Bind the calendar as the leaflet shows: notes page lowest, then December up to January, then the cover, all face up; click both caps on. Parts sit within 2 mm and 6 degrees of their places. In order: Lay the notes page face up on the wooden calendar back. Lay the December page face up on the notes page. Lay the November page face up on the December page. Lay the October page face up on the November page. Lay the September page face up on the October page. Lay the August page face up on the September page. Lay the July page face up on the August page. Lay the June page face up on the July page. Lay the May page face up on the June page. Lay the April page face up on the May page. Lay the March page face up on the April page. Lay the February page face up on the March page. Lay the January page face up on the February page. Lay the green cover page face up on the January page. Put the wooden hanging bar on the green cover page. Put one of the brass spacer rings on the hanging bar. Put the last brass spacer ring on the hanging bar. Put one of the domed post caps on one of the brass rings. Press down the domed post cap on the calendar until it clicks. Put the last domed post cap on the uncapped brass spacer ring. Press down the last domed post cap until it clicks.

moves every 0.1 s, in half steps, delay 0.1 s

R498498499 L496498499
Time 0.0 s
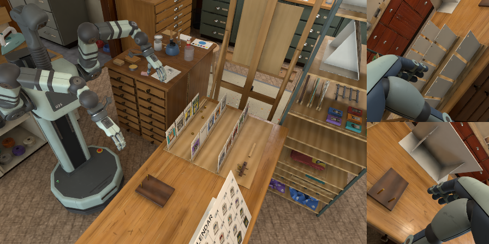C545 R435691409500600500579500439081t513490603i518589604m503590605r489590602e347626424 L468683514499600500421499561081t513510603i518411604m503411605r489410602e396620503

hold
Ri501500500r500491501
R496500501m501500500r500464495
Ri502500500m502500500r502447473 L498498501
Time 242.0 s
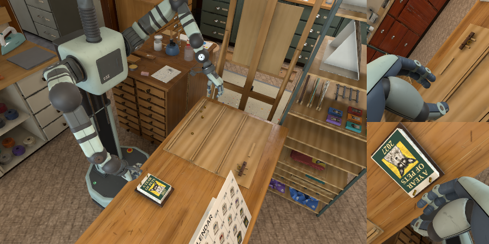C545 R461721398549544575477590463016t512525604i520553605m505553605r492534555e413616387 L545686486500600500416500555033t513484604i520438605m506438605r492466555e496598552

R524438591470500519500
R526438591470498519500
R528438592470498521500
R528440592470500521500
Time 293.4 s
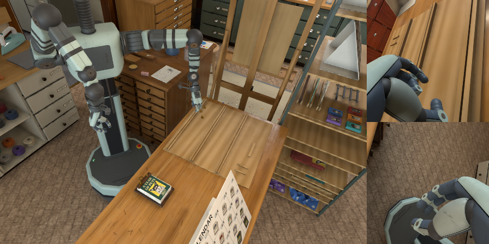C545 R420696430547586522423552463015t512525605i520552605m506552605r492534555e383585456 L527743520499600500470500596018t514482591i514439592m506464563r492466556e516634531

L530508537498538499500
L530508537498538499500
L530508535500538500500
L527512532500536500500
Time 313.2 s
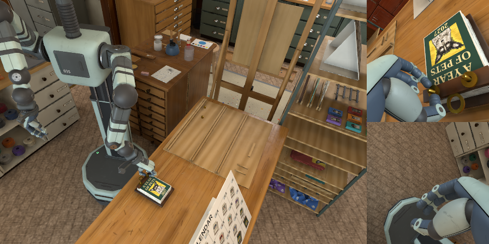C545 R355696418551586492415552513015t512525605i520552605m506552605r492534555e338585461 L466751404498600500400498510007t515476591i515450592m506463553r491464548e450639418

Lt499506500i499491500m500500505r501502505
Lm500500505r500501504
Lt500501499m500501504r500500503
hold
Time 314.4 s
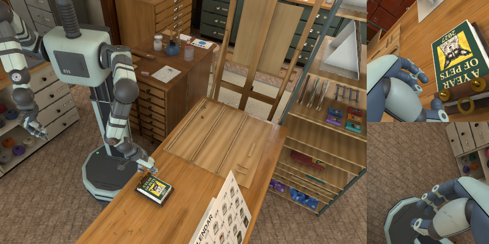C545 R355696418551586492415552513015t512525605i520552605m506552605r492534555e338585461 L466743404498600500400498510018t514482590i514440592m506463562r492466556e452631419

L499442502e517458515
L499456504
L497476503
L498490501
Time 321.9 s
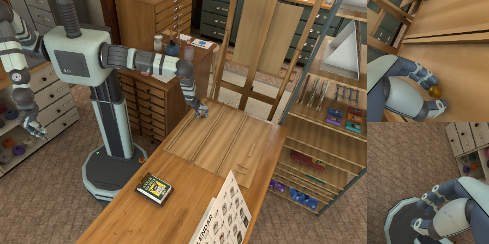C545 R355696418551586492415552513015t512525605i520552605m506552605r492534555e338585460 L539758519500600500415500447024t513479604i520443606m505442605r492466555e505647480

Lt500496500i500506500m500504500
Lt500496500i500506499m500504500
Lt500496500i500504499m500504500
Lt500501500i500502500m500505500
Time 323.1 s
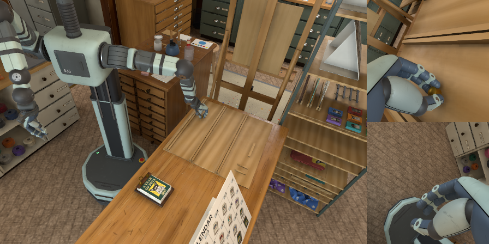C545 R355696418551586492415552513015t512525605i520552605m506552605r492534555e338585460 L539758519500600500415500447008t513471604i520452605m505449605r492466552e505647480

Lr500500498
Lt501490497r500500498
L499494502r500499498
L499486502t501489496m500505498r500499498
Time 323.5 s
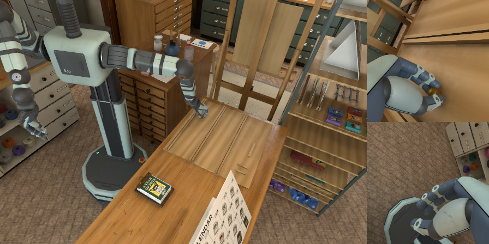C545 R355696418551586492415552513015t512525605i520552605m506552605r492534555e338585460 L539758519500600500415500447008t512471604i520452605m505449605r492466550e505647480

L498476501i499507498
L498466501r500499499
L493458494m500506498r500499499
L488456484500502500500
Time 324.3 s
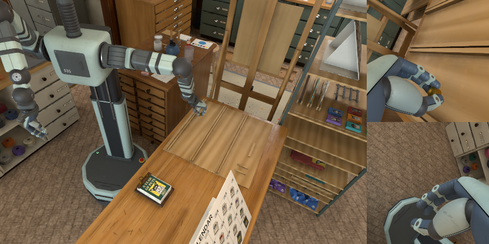C545 R355696418551586492415552513015t512525605i520552605m506552605r492534555e338585460 L533746510500600500413500451008t513471604i520452605m506449605r492464547e502637467

L443490409500514500500
L445490411500512500500
L443492411500512500500e491478485
L443492411500514500500e494486490
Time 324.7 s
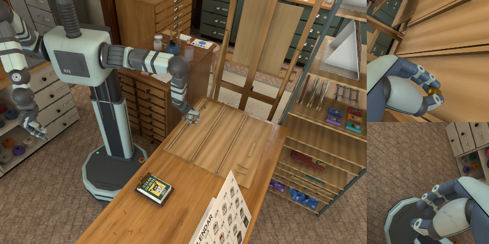C545 R355696418551586492415552513015t512525605i520552605m506552605r492534555e338585460 L521744490500600500408500460008t513471604i520452605m506449605r492464547e498631459

L441490408500514500500e497498495
L443490411500514500500
L443492411500514500500
L444490413500514500500
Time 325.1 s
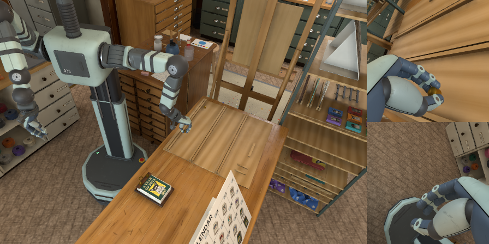C545 R355696418551586492415552513015t512525605i520552605m506552605r492534555e338585461 L509742470500600500405500470008t513471604i520452605m506449605r492464547e497630458

L445488409500512500500e479520455
L443488409500512500500e453506419
L439492408500514500500
L438492405500514500500
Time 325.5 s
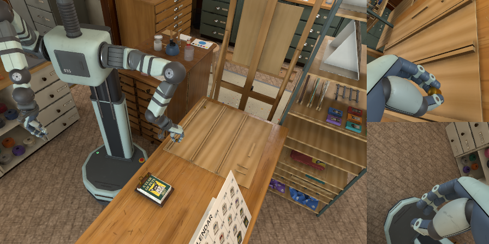C545 R355696418551586491415552513015t512525605i520552605m506552605r492534555e338585461 L498740451500600500402500479008t513471604i520452605m506449605r492464547e493634449

L439490408500514500500
L440488412499514502500
L441488410498514501500
L443490409498514499500
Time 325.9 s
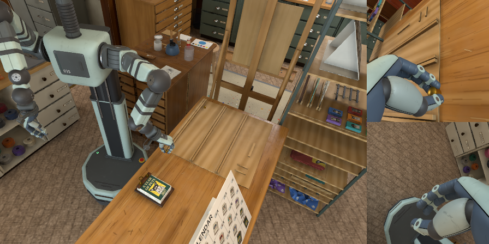C545 R355696418551586492415552513015t512525605i520552605m506552605r492534555e338585461 L486739431500600500401500489008t513471604i520453605m506449605r492464547e479632434

L443490411500514500500
L441488408500514500500e443500466
L441488408500514500500
L444490413500514500500
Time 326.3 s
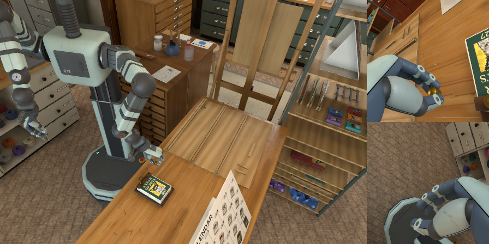C545 R355696418551586492415552513015t512525605i520552605m506552605r492534555e338585461 L474737411500600500400500499008t513471604i520453605m506449605r492464547e466631425

L450500423498512499500
L460512438498510499500
L475520462i499507497m499507497
L489520487
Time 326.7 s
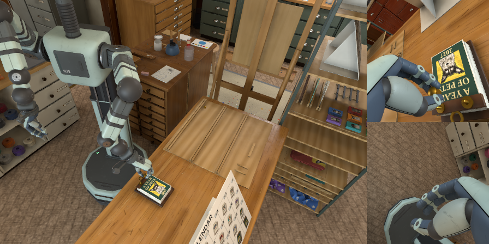C545 R355696418551586492415552513015t512525605i520552605m506552605r492534555e338585461 L464738394500600500400500508008t513471604i520453605m506449605r492464547e454633420

L498512499
L499504502
Li498504498m500506497
hold
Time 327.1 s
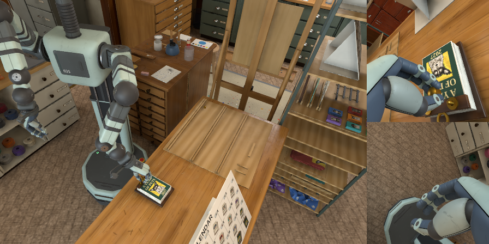C545 R355696418551586492415552513015t512525605i520552605m506552605r492534555e338585461 L463741392500600500400500509007t513471604i521454605m505450605r492464547e452636419

hold
L485504502
L475512502502500501500
L479510503
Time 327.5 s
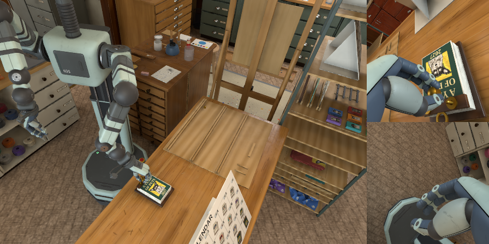C545 R355696418551586492415552513015t512525605i520552605m506552605r492534555e338585461 L461742392500600500400500509007t513471604i520453605m505450604r492464547e451636418

L491504502
L498502501
L499502502
L499506502
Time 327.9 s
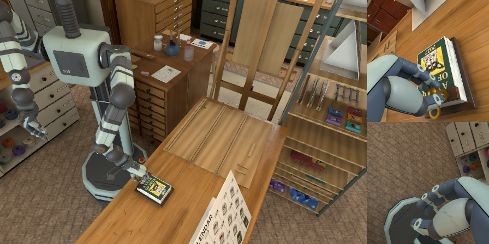C545 R355696418551586492415552513015t512525605i520552605m506552605r492534555e338585461 L459743392500600501400500509007t513471604i520453605m505450604r492464547e449638418

L499510502
hold
L498500501
hold
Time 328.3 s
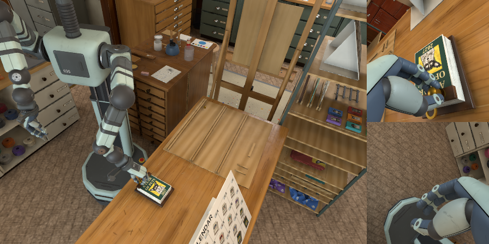C545 R355696418551586492415552513015t512525605i520552605m506552605r492534555e338585461 L459745392500600501400500509007t513471604i520453605m505450604r492464547e448640418

L499498504t500488496i499506498
Lt500491497i499504498m500505498
Lt500497499i500501499m500502499
Lt500501500i500499500m500499500
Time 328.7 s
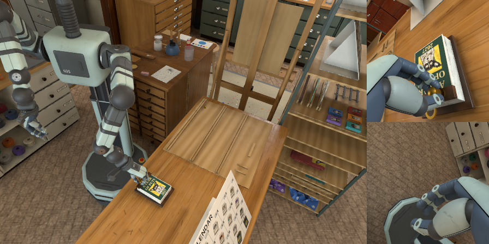C545 R355696418551586492415552513015t512525605i520552605m506552605r492534555e338585461 L459745392500600500400500509007t513471604i520453605m505450605r492464547e448640418

hold
Lt500501500i500499500m500499500
Lm500499500
Lt500503500i499497500m500497500
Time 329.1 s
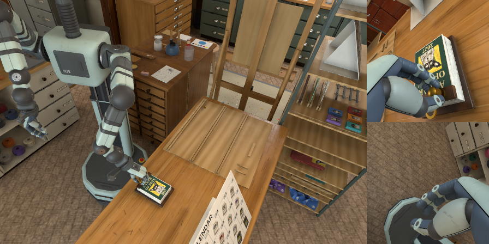C545 R355696418551586492415552513015t512525605i520552605m506552605r492534555e338585461 L459745392500600501400500509011t513473604i520451605m505448605r492464547e448640418

Lt500506500i500491500m500494500r500501502
Li500491500r500502505
Li500495500m500497500r500502506
hold
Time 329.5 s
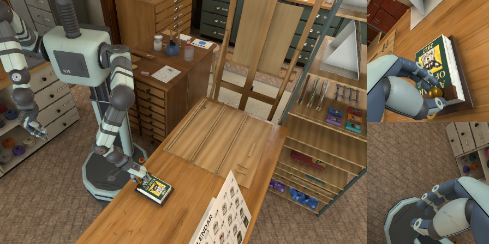C545 R355696418551586492415552513015t512525605i520552605m506552605r492534555e338585461 L459745392500600501400500509022t513478604i520444605m505443605r492465549e448640418

L498492501r500500504
L498484501
L499474502
L497472505
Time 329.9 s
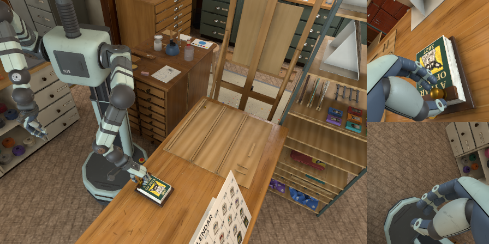C545 R355696418551586492415552513015t512525605i520552605m506552605r492534555e338585461 L459744392500600500400500509024t513479604i520443605m505442605r492466555e448639418

L482482514
L470494521
L475502516
L488506507
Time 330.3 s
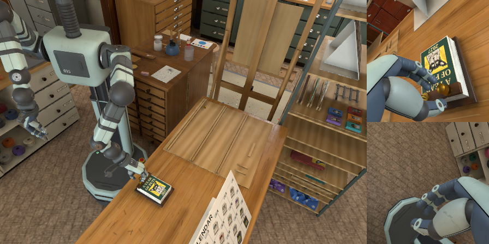C545 R355696418551586492415552513015t512525605i520552605m506552605r492534555e338585461 L456740394500600500400500509024t513479604i520443605m505442605r492466555e448636418

L498508501
L499508502
L499508502
L499508504i500499501
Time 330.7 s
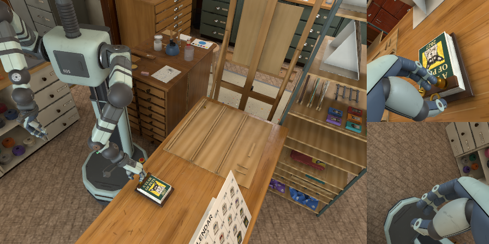C545 R355696418551586492415552513015t512525605i520552605m506552605r492534555e338585461 L455742394500600501400500509024t513479604i520443605m505442605r492466555e446637417

L497510503
L497512503
hold
Li500497501
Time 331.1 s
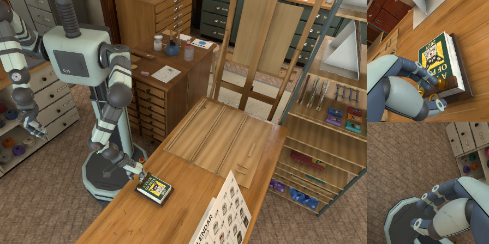C545 R354696418551585492416552513015t512525605i520552605m506552605r492534555e338585461 L455743394501600500400501508023t513479604i520444605m505442605r492466555e446638417

hold
hold
L499502504t500502500i501494501m500499500
L499494504
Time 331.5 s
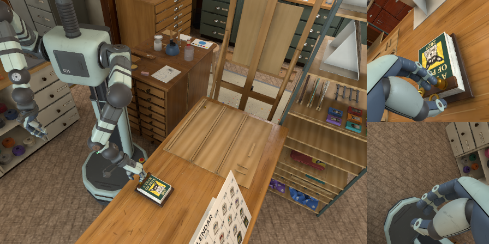C545 R354696418551585492415552513015t512525605i520552605m506552605r492534555e338585461 L455743394501600500400501508024t513479604i519444605m505442605r492466555e446638417

L499482504i501495501
L500472506
L509462521499498502500i500502500
L520460540500494500500
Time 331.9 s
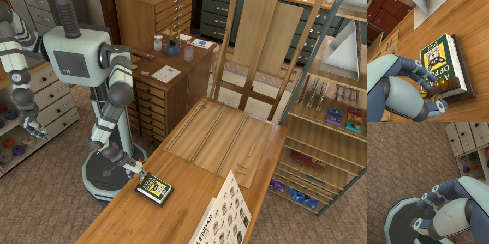C545 R355696418551586492415552513015t512525605i520552605m506552605r492534555e338585461 L455740394500600500400500509029t513481604i521438606m505441605r492466555e447635418

L537470565500488500500e533464515
L550486585500486500500
L556496595500484500500
L557500598500482500500
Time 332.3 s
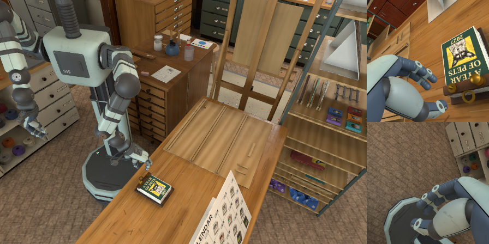C545 R355696418551586492415552513015t512525605i520552605m506552605r492534555e338585461 L462734407499600500400499502028t513481604i520440606m505441605r492466555e455628421

L556504595500484500500
L555504597501484498500
L554506595501484498500e562514533
L553506597500482500500
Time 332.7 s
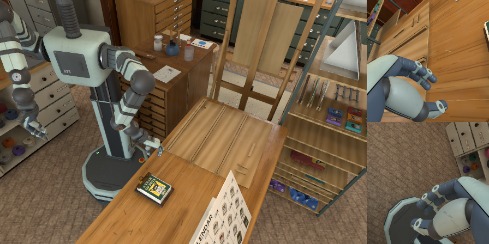C545 R355696418551586492415552513015t512525605i520552605m506552605r492534555e338585461 L474735427500600500401500490028t513481604i520440606m505441605r492466555e468628427

L555508599500482500500
L555506597500484500500
L558506596501484498500
L556506593501484498500
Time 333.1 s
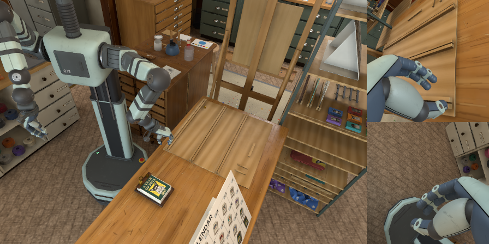C545 R355696418551586492415552513015t512525605i520552605m506552605r492534555e338585461 L486736447499600500403499477028t513481604i520440606m505441605r492466555e482631437

L555506597500484500500
L555506597500484500500
L555506597500484500500
L555506597500484500500
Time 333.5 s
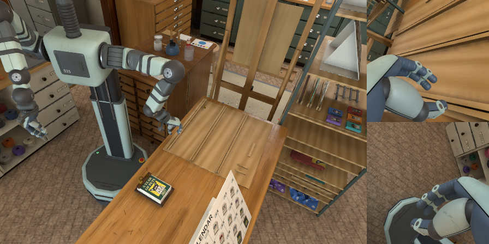C545 R355696418551586492415552513015t512525605i520552605m506552605r492534555e338585461 L498738467499600500406499466028t513481604i520440606m505441605r492466555e495631453

L553506597501484498500
L555504597501482498500
L557504598500482500500
L558504596500484500500
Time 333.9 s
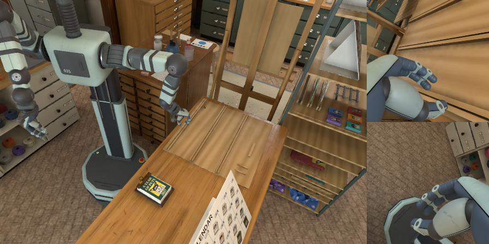C545 R355696418551586492415552513015t512525605i520552605m506552605r492534555e338585461 L509740487500600500411500454028t513481604i520440606m505441605r492466555e497628458

L555504597500484500500
L555506597500484500500
L556506595500484500500
L556506595500484500500
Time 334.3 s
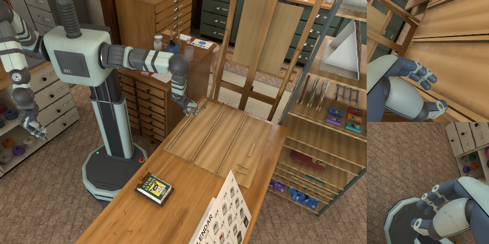C545 R355696418551586492415552513015t512525605i520552605m506552605r492534555e338585461 L522741508500600500417500444028t513481604i520440606m505441605r492466555e500632463

L555504597500484500500
L555506597500484500500
L555506597498482499500
L550508592498484499500
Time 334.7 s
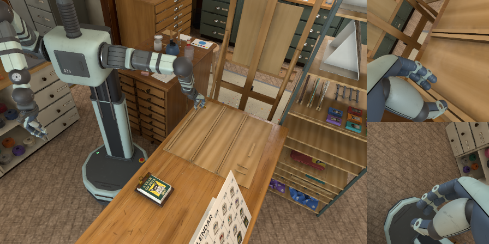C545 R355696418551586492415552513015t512525605i520552605m506552605r492534555e338585461 L534743528499600500424500435028t513481604i520440606m505441605r492466555e503639472

L540522575501488498500
L530536553501492498500
L514538526
L504532509500498500500
